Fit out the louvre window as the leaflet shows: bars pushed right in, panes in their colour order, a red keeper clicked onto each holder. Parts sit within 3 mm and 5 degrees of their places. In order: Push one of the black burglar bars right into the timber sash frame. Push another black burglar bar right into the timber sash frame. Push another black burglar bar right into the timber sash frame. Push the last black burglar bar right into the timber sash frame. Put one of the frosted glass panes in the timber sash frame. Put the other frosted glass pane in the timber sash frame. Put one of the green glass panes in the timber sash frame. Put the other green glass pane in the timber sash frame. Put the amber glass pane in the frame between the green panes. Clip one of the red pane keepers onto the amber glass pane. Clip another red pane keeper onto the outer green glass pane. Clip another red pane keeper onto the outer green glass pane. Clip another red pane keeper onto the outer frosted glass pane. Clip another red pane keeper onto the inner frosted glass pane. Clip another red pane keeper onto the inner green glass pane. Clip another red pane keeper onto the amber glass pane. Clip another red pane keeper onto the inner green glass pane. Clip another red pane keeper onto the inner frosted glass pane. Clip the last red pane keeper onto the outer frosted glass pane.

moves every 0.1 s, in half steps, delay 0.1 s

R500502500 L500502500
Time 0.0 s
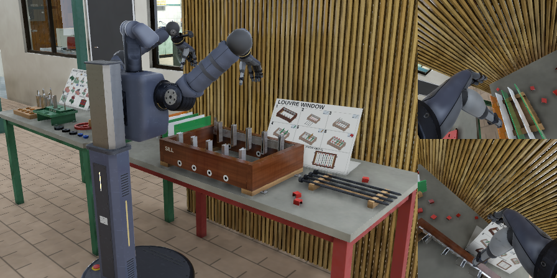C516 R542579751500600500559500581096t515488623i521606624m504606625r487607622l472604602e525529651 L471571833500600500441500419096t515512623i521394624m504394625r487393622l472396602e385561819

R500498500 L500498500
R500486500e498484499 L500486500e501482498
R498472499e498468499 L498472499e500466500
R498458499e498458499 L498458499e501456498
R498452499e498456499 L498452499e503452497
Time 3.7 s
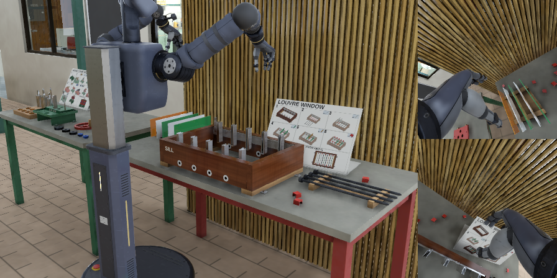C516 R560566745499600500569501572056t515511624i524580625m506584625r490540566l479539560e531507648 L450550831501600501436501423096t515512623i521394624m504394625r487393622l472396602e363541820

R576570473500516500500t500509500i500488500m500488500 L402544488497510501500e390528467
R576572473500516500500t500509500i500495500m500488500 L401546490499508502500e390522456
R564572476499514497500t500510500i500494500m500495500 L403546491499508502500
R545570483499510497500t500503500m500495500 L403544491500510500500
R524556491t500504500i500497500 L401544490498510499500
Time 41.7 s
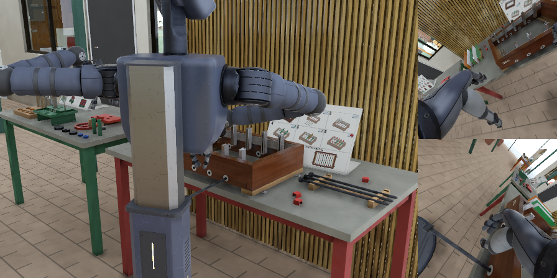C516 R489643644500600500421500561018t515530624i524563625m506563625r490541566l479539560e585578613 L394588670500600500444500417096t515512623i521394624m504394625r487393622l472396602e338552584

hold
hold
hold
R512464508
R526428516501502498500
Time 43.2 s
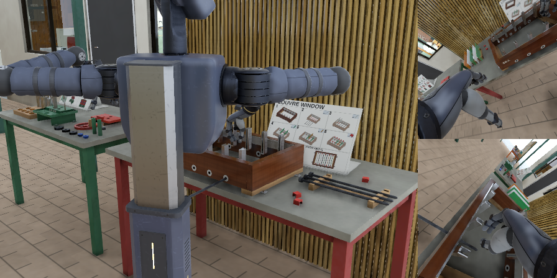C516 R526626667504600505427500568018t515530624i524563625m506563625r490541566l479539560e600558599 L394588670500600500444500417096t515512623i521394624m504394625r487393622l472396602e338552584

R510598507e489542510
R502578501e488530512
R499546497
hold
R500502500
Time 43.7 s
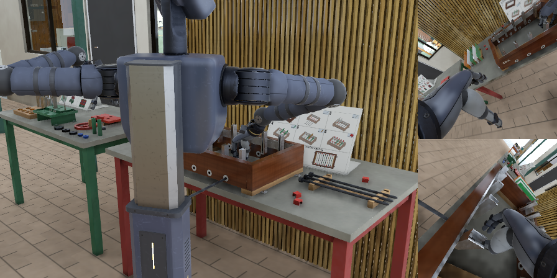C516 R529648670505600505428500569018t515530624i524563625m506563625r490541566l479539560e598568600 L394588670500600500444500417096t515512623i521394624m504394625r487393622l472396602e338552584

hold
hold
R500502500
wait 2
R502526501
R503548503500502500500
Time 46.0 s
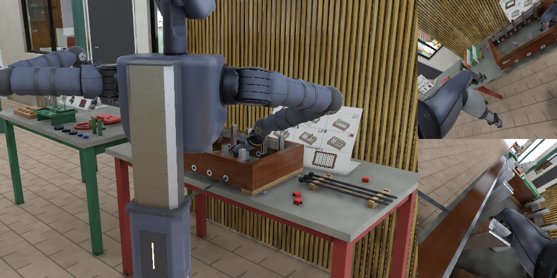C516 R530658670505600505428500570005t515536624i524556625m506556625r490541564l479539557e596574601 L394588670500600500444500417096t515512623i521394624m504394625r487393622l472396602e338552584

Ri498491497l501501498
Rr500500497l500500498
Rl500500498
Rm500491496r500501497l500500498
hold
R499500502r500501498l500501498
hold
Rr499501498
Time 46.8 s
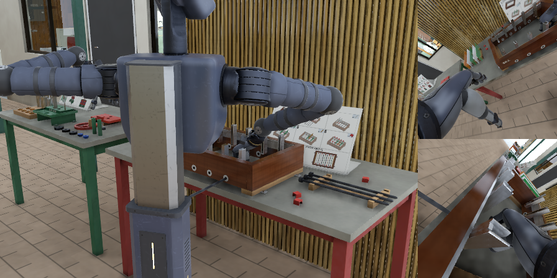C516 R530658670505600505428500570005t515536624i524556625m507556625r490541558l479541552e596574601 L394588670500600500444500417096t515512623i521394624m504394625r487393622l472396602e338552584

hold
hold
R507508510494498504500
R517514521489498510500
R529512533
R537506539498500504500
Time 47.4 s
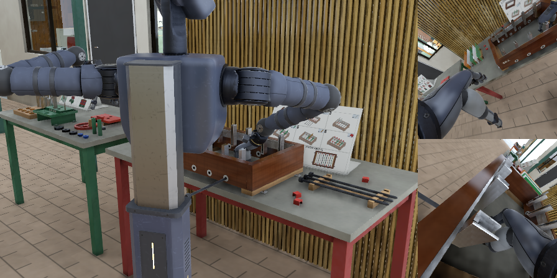C516 R532659673501600500428500569005t515536624i524556625m507556625r490542556l478541551e594572604 L394588670500600500444500417096t515512623i521394624m504394625r487393622l472396602e338552584

R541504541
R541504541e492508507
R537502539e491508509
R531502534t501514496i499493498m499493497l500501500e493510506
R519504520t500505499i500498499m500498499l500501500e496504505
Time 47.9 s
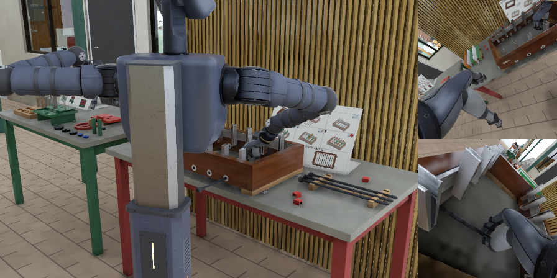C516 R542659683500600500428500569005t515536624i524556625m507556625r490542556l478541551e592575606 L394588670500600500444500417096t515512623i521394624m504394625r487393622l472396602e338552584

Rt500499500i500501500m500501500l500499500
Rt500498500i500502500m500502500l500499500
Rt500497500i500503500m500503500
Rt500497500i500504500m500504500
Rr500500501l501500501
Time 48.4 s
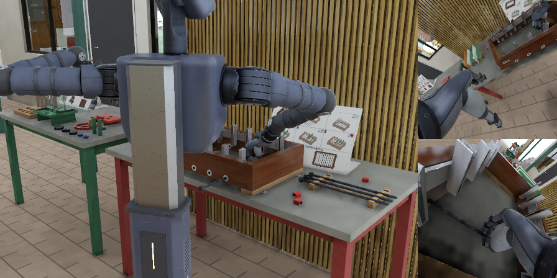C516 R544659685500600500428500569010t515534624i524558626m507558626r490542556l478541551e592576606 L394588670500600500444500417096t515512623i521394624m504394625r487393622l472396602e338552584

Ri500503500m500503500r500498503l501498502
Rr500498506l501499505
Rr500499504
R497502497r500500503l501500503
R482502481t500499500r500500502l500500502
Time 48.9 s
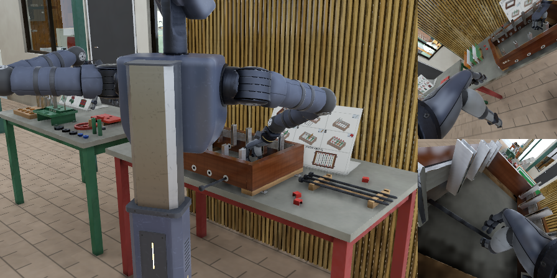C516 R543659685500600500428500569016t515532624i524563625m507563626r490540561l478540556e592576606 L394588670500600500444500417096t515512623i521394624m504394625r487393622l472396602e338552584

R467504463
R455504450r500500502l500500502
R451502449r500500502
R455502455r500500502e506476501
R466504464r500500502l501500501e504484502
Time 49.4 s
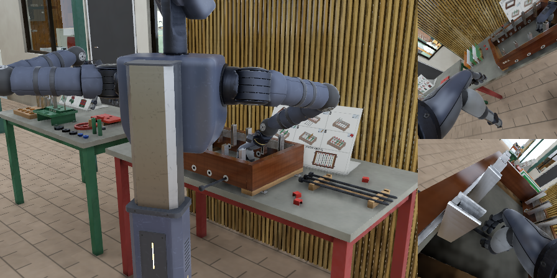C516 R533659674500600501428500569017t515531624i524563626m507563626r490540565l478539559e594572605 L394588670500600500444500417096t515512623i521394624m504394625r487393622l472396602e338552584

R481502480
hold
hold
Rt500504500i500495500m500495500
Rm500494500
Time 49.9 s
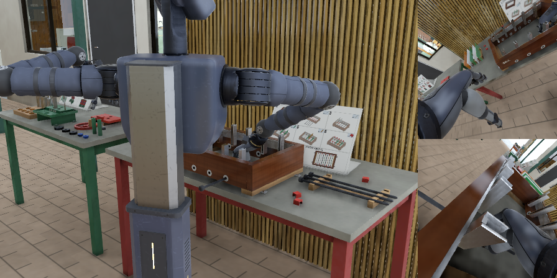C516 R530659671500600501428500569017t515531624i524563626m507563626r490540566l479539559e594570605 L394588670500600500444500417096t515512623i521394624m504394625r487393622l472396602e338552584

Rt500504500i500494500m500494500
Rt500504500i499494500m500494500
Rt500499500i499494500m500496500
Rt501504499i499497499m499497499
Rt502513495i499495497m499495496r500500498l500500498
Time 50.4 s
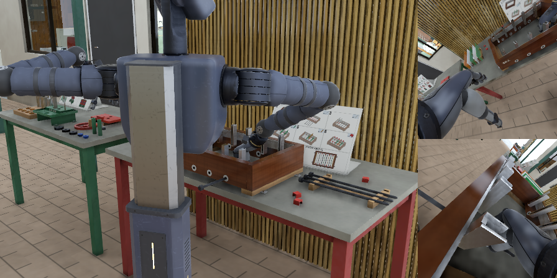C516 R530659671500600500428500569007t515533625i524555626m507555626r490540566l479539559e594570605 L394588670500600500444500417096t515512623i521394624m504394625r487393622l472396602e338552584

R500504500t502521492i498493496m499493495r500500497
R503504503t502521492i498492496l501500497
R518502519t502519493i498491496m499491496r500500497
R537500539r500500497l501501498
R547500550l500500498
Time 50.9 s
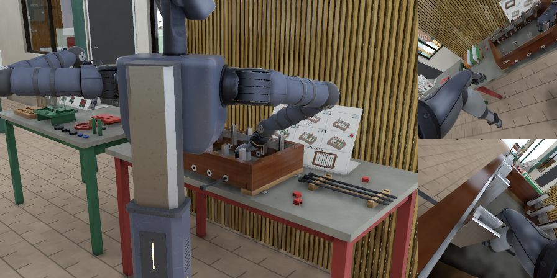C516 R532660673500600500428500569005t515536624i523556625m506556625r490540562l479539556e594570606 L394588670500600500444500417096t515512623i521394624m504394625r487393622l472396602e338552584

R549502551r500500497l500500498
R550502549
R548500549i498491497r500501497l500501498
R540500543
R531500534
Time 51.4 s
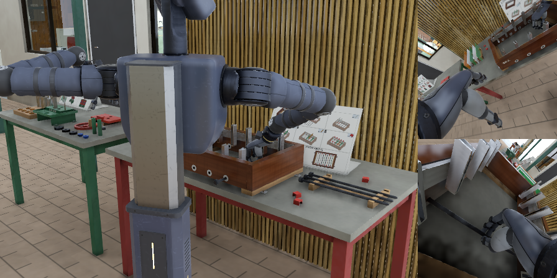C516 R545660687500600500428500569005t515536624i523556625m506555625r490541558l479540553e592576606 L394588670500600500444500417096t515512623i521394624m504394625r487393622l472396602e338552584

R524502524t502518493r500501498l500501498
R518500519
R515500516
R515502516r500502499
R515502516
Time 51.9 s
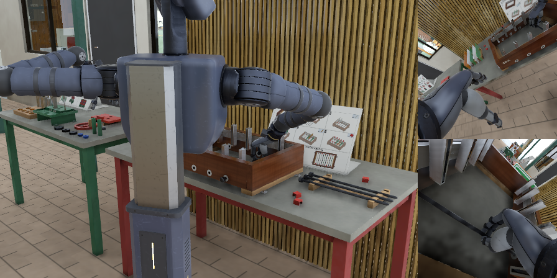C516 R551659693500600500427500569005t514536623i523556625m506556625r490542556l478541551e589579609 L394588670500600500444500417096t515512623i521394624m504394625r487393622l472396602e338552584

R515500516e493494510
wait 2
Rt500518494
hold
Rt500513495i499493497m500493496
Rt500505498i500498499m500497499
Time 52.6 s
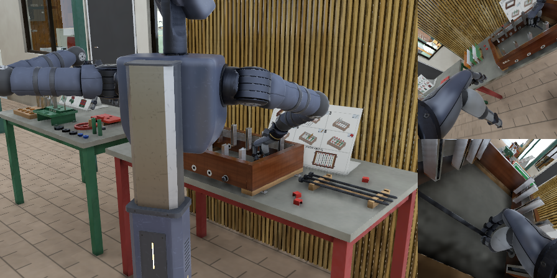C516 R552660695500600500427500569005t515536624i524556625m506556625r490543556l478541551e587579610 L394588670500600500444500417096t515512623i521394624m504394625r487393622l472396602e338552584

Rt500499500i500501500m500501500
Rt500498500i499502500m500502500
R505502503t500497500i500503500m500503500
Rt500496500i500504500m500504500
Rt500496500i500506500m500506500r500498504l500500503
Rl500499503
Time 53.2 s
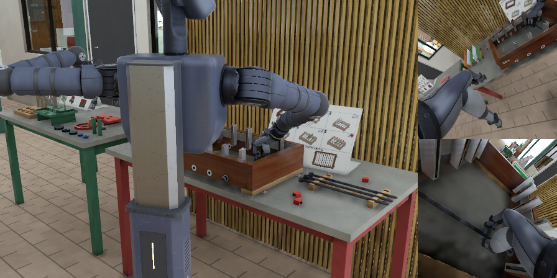C516 R553659695500600500428500569014t515531624i524560625m506560626r490543556l478541551e587579610 L394588670500600500444500417096t515512623i521394624m504394625r487393622l472396602e338552584

Ri500503500r500498507l501498506
Rr500500504l500499504
R500496500t500501501i500499500m500499500r500500504l500500503
R500464500l500500502
R503428499r500500502
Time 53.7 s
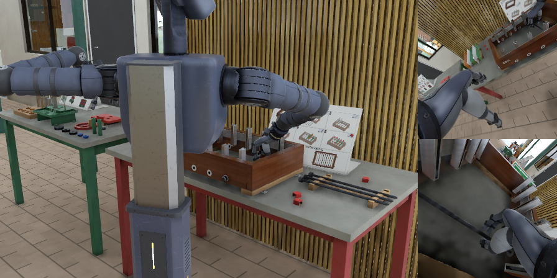C516 R553658695500600500428500569019t515530624i523564625m506564626r490541564l478540557e587579610 L394588670500600500444500417096t515512623i521394624m504394625r487393622l472396602e338552584

R510402493500506500500r500500502
R519396487500512500500l501500501e540428470
R536408475500522500500r500499501e544424456
R552428462497530501500
R562454456497536501500
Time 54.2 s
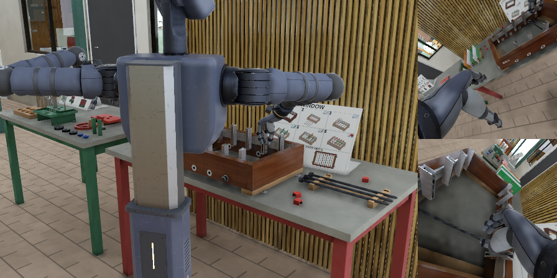C516 R559633691501600501437500577017t515531625i523563625m506563626r490540566l479540559e597563603 L394588670500600500444500417096t515512623i521394624m504394625r487393622l472396602e338552584

R565476455500538500500
R565494455500540500500
R565506455499540502500e524480443
R565514455499538502500e516484446
R565518455500538500500
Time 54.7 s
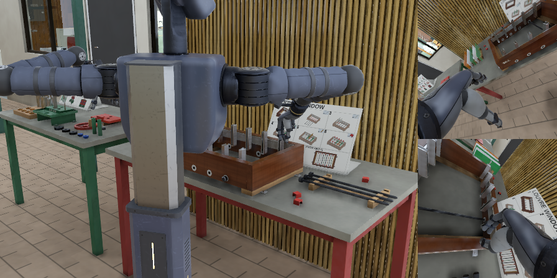C516 R577629679500600500468500595017t515531625i523563625m506563626r490540566l479540559e606555586 L394588670500600500444500417096t515512623i521394624m504394625r487393622l472396602e338552584

R565520455498540499500
R565518455500540500500
R563520454500540500500
R563520454500540500500
R565520455498538499500
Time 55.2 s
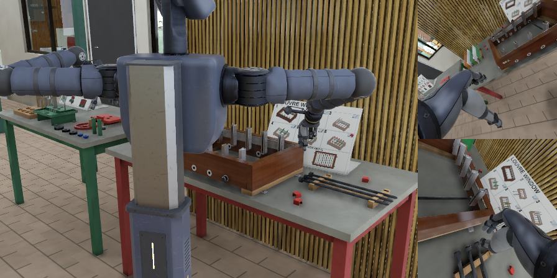C516 R594633667500600500505500600017t515531625i523563625m506563626r490540566l479540559e610555571 L394588670500600500444500417096t515512623i521394624m504394625r487393622l472396602e338552584

R565520455498538499500
R565520455500540500500
R565520455500540500500
R565520455500540500500
R565520455500538500500e501498474
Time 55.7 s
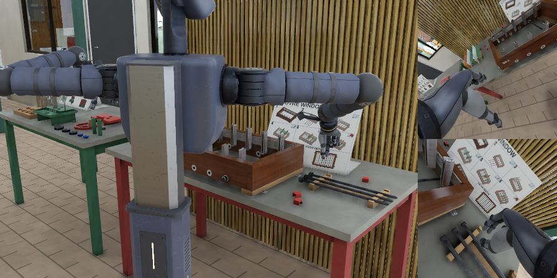C516 R612638655500600500541500591017t515531625i523563625m506563626r490540566l479540559e611557560 L394588670500600500444500417096t515512623i521394624m504394625r487393622l472396602e338552584

R565526455500538500500
R561534458500538500500
R546554466498530499500
R532566479498518499500
R515548491500508500500
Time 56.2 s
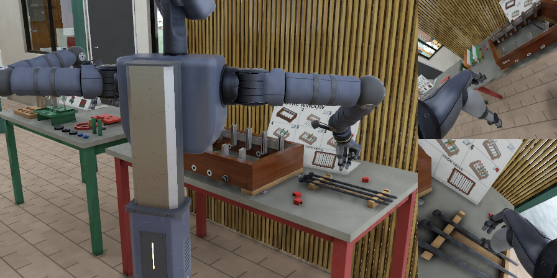C516 R627648644500600500567500574017t515531625i523563625m506563626r490540566l479540559e611559556 L394588670500600500444500417096t515512623i521394624m504394625r487393622l472396602e338552584

R503518497
hold
hold
hold
hold
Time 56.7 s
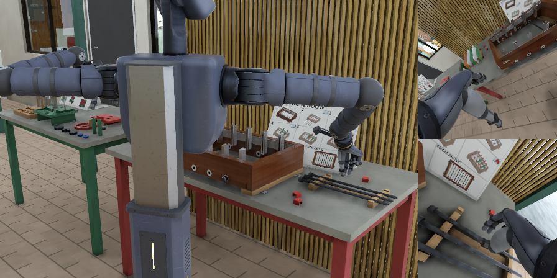C516 R628652643499600500569500573017t515531625i523563625m506563626r490540566l479540559e611560557 L394588670500600500444500417096t515512623i521394624m504394625r487393622l472396602e338552584

hold
R504522502499500497500
R505542503
R504544502
R504536502
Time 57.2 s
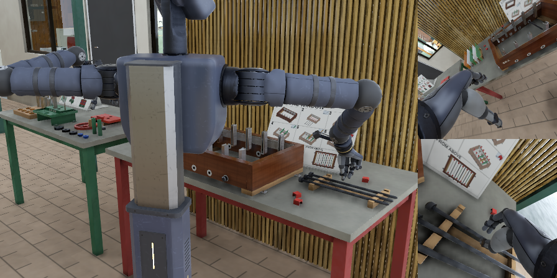C516 R629657644501600500569500573017t515531625i523563625m506563626r490540566l479540559e610562560 L394588670500600500444500417096t515512623i521394624m504394625r487393622l472396602e338552584

R502530501
R498526499
R498516499
R500508500
hold
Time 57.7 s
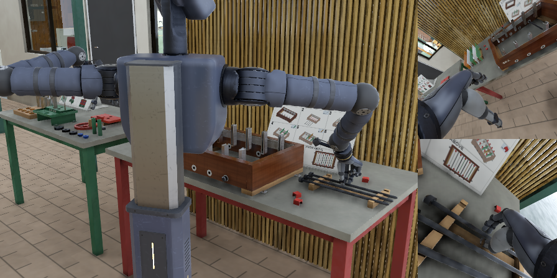C516 R629663644501600500569500573017t515531625i523563625m506563626r490540566l479540559e610565563 L394588670500600500444500417096t515512623i521394624m504394625r487393622l472396602e338552584

Rt500506500i500496500m500495500
Ri500495500m500494500
Rt500506500i500495500m500494500
Rt500501500i500494500m500494500
Rt500501499i500494500m500499499
Rt500504499i500499500m500498499
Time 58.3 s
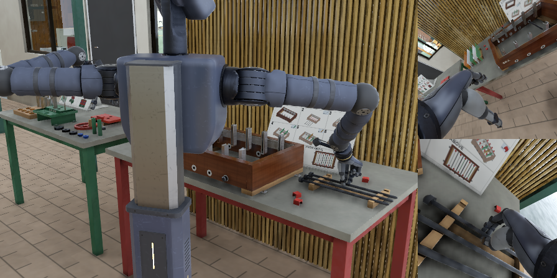C516 R629663644501600500569500573008t515535625i524558626m506557626r490540566l479540559e610565563 L394588670500600500444500417096t515512623i521394624m504394625r487393622l472396602e338552584

Rt501511497i499498499m500496498r500500499
Rt501516495i499496497m500494497r500500497l500500498
Rt502518494i499493497m500492496
Rr500500497l500500497
Rr500500497
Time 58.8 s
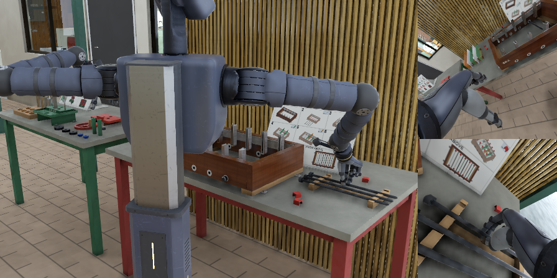C516 R629663644501600500569500573005t515536625i524557625m507556626r490540563l479540557e610565563 L394588670500600500444500417096t515512623i521394624m504394625r487393622l472396602e338552584

Rl501501498
Rr500500497l501501498
R500496500
R500464500r500500497l500500498e504476486
R499428502
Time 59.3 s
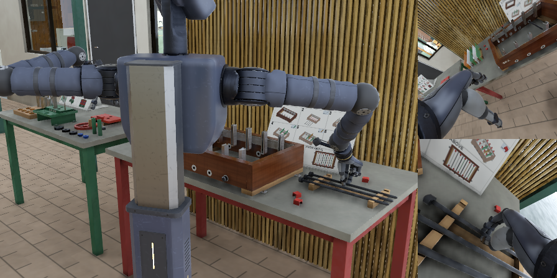C516 R629662643501600500569500573005t515537625i524557626m507556626r491540560l479541554e610565563 L394588670500600500444500417096t515512623i521394624m504394625r487393622l472396602e338552584

R496402500r499501498l500500498
R487394499500498500500
R472394503500492500500
R455402506499488502500i498492497r500501499l500501499
R434418509499482502500
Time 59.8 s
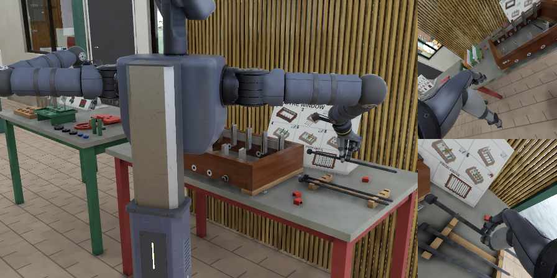C516 R625636644501600500566499575005t516537625i524557626m507556626r490541557l479541552e610557552 L394588670500600500444500417096t515512623i521394624m504394625r487393622l472396602e338552584

R415434512500476500500
R402454512500472500500r500502499
R394472511500472500500
R390486513500470500500e505492522
R390494513499470502500e505492533
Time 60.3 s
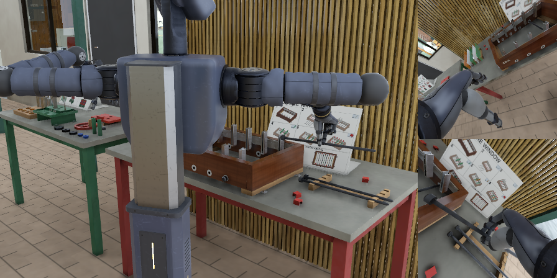C516 R601622647501600500547499588005t516537625i524557625m507556626r490543556l478542551e610555548 L394588670500600500444500417096t515512623i521394624m504394625r487393622l472396602e338552584

R390498513499468502500e503494537
R389500511500468500500e502498543
R388498510500470500500e499494550
R387498505499470502500
R389496502500470500500
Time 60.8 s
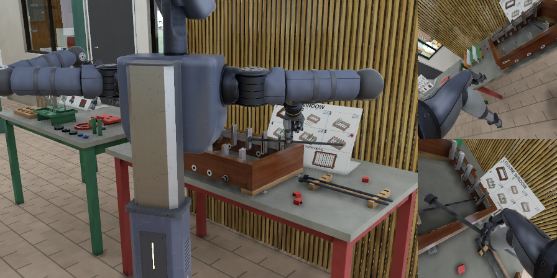C516 R570621650501600500520500598005t516537625i524557625m507556626r490543556l478542551e611554559 L394588670500600500444500417096t515512623i521394624m504394625r487393622l472396602e338552584

R390496500500470500500
R390498496499470502500e488494569
R389498493499470502500e486496573
R389498488500472500500e481494579
R390498485500472500500
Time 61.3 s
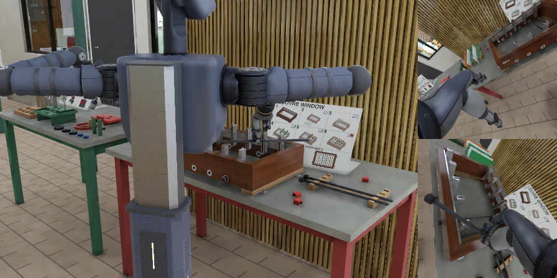C516 R540620649501600500492500600005t516537625i524557625m507556626r490543556l478542551e608554578 L394588670500600500444500417096t515512623i521394624m504394625r487393622l472396602e338552584

R390496480502472501500
R392498477499472502500
R393498475499472502500e453500588
R392498472500472500500e445498591
R393498470500472500500e435504589
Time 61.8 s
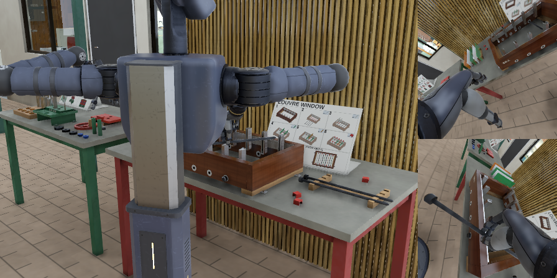C516 R511619643501600500466500594005t516537625i524557625m507556626r490543556l478542551e599555601 L394588670500600500444500417096t515512623i521394624m504394625r487393622l472396602e338552584

R393498470499472502500e426504585
R393498470499472502500e416500582
R393500470500474500500e409506579
R394510471502474501500e407514569
R399524471501474503500e406522556
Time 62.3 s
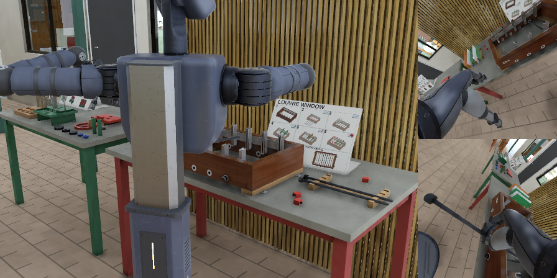C516 R481619635501600500443500582005t516537625i524557625m507556626r490543556l478542551e577557624 L394588670500600500444500417096t515512623i521394624m504394625r487393622l472396602e338552584

R409546473499476502500
R420564477500478500500
R439584483500484500500
R458598487501490503500e457566502
R479608493501494503500e475570488
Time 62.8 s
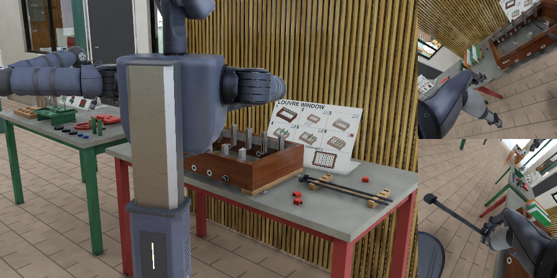C516 R460635629501600500429501570005t516537625i524557625m507556626r490543556l478542551e555569635 L394588670500600500444500417096t515512623i521394624m504394625r487393622l472396602e338552584

R493608497e499592469
R500594500e509592460
R504576500500500500500e515578458
R504542500e511546472
R503514499
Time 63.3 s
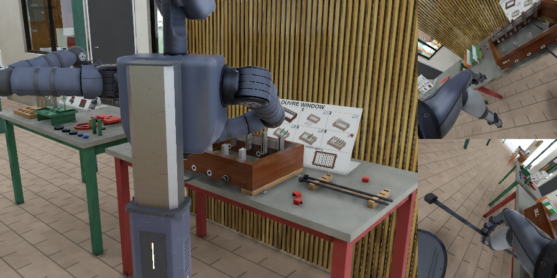C516 R458659628501600500427500568005t516537625i524557625m507556626r490543556l478542551e553592627 L394588670500600500444500417096t515512623i521394624m504394625r487393622l472396602e338552584

hold
hold
hold
hold
hold
